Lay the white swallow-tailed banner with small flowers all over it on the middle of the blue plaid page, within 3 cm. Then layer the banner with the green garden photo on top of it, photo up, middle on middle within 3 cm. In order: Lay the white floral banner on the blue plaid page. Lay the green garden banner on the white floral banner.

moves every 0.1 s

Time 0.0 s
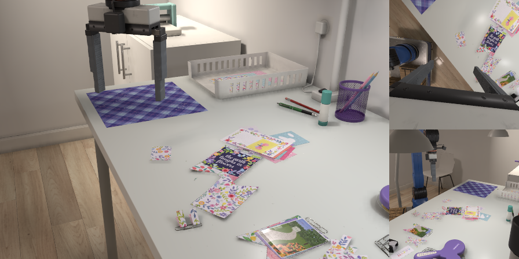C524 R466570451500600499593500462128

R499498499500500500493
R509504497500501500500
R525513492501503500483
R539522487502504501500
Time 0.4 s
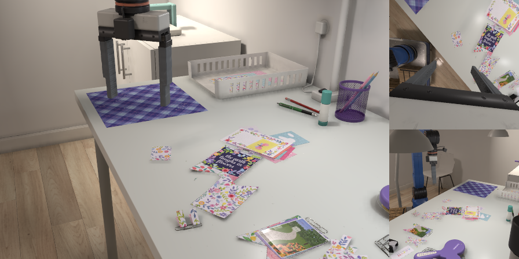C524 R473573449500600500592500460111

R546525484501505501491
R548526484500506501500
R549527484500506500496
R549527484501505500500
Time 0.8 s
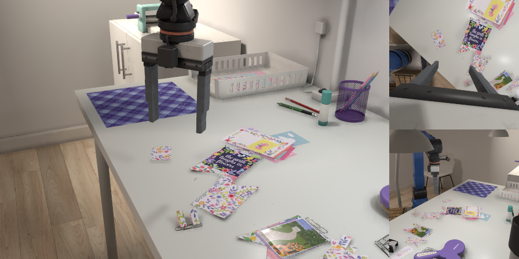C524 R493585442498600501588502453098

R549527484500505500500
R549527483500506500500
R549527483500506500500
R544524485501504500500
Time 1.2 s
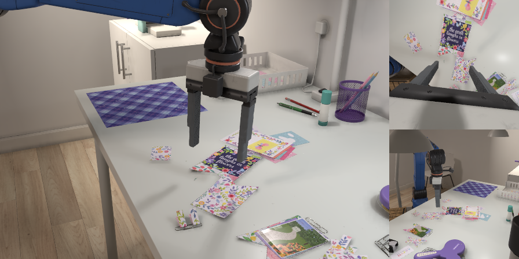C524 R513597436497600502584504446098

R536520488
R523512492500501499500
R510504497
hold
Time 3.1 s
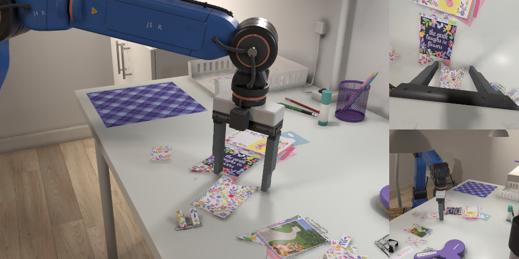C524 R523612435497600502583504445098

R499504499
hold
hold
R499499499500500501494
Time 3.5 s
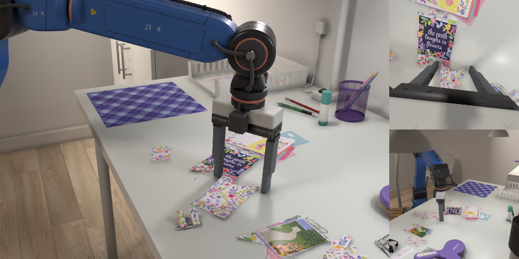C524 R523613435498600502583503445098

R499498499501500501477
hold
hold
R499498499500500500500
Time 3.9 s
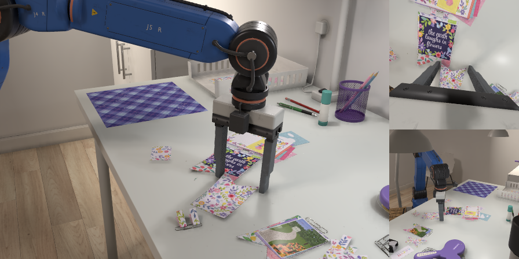C524 R523613435497600502583504445080

hold
R499498500
R499497500
R499491500
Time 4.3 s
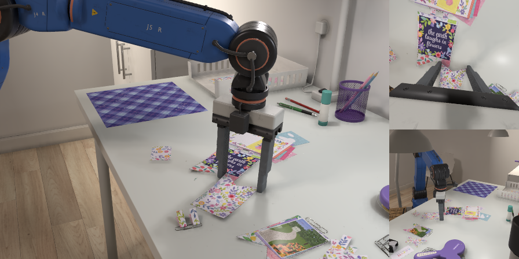C524 R523613435497600502583504445080

R499483499
R499479499
R498480500
R499487500
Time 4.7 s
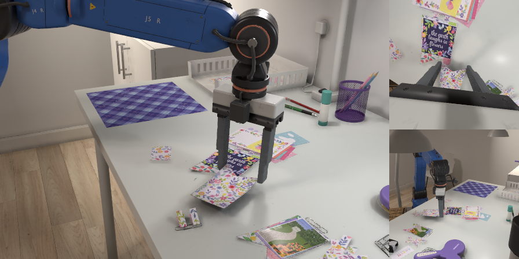C524 R523606435497600502583504445080

hold
hold
hold
hold
R492489515
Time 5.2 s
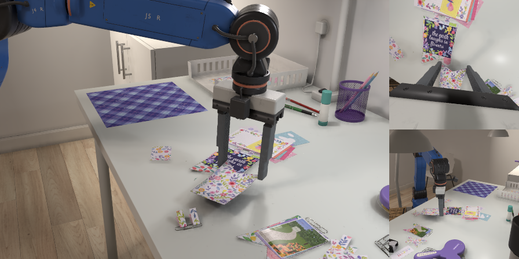C524 R523605435497600502583504445080

R485482531
R479480545
R478486549
R477492552
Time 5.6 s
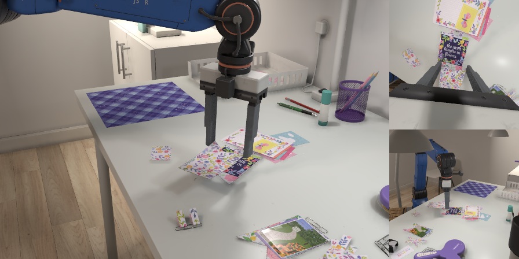C524 R516600451497600501583503445080

R476495553
R476497553
R476497553
R476497553
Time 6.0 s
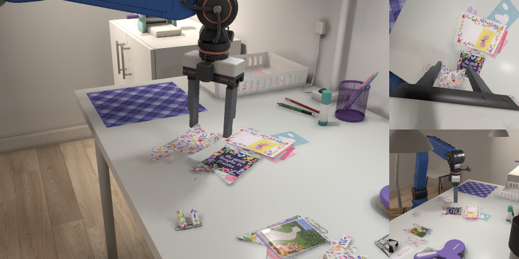C524 R508599470497600501583503445080

R476497553
R476498553
R477498553
R477498553
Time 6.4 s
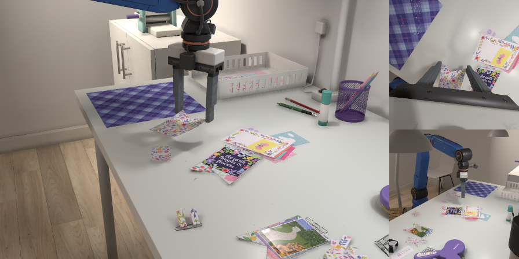C524 R498599494498600501583503445080

R476498553
R476497553
R476497553
R476498553
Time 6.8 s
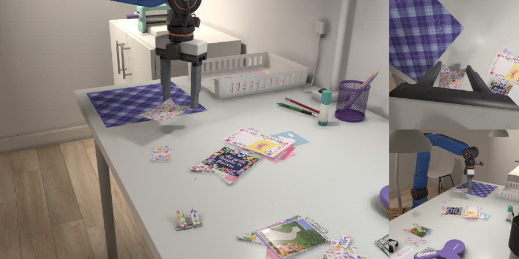C524 R489599516498600501583503445080

R476498553
R476497553
R476498553
R476498553
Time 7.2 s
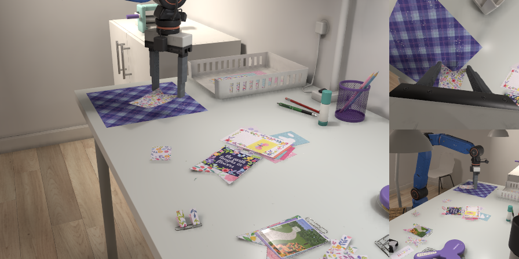C524 R480599538498600501583503445080

R477500553
R477502552
R478506551
R481509543
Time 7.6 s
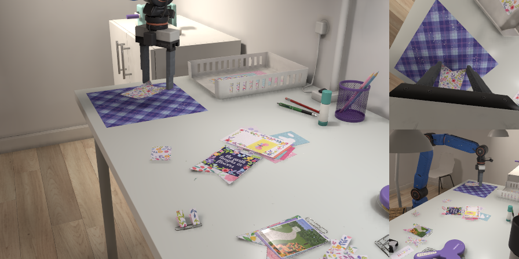C524 R472600557498600501583503445080

R485510533
R491505517
R496500506
R499498500
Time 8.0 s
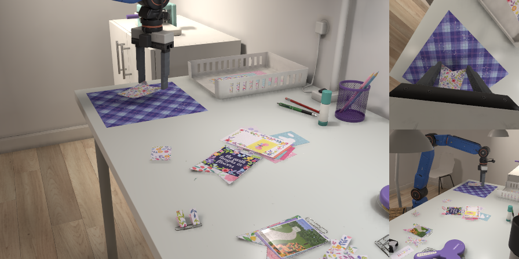C524 R467604569497600502583503445080

hold
hold
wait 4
R505508500
R509517501
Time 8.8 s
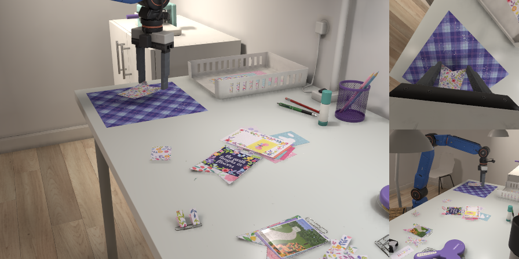C524 R468605569498600502583503445080

R507520501
R502514500500500500515
R500507500
hold
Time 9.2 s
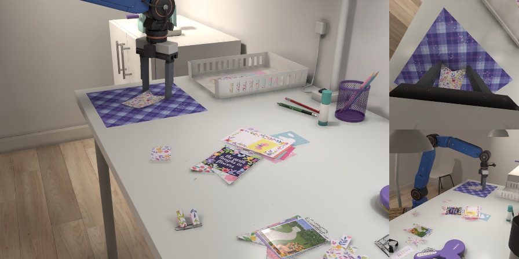C524 R470612569497600502583504445088

hold
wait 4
R498497500
hold
hold
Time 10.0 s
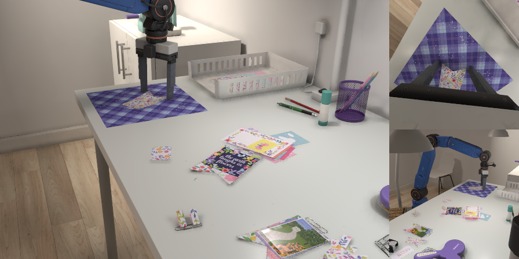C524 R470612569497600502583504445095

hold
R500479496
R502463489
R507461472500502500500
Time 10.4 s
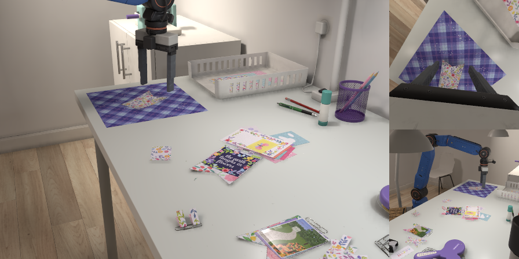C524 R471603566497600502583504445095

R512476456499504500503
R515487446499505500500
R516494443500505499500
R516498442500505499500
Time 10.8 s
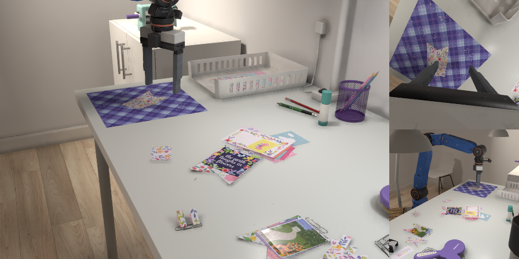C524 R477599545498600503579504439098

R516498441499505499500
R516498441499505500500
R517498441499505500500
R517498442499505499500
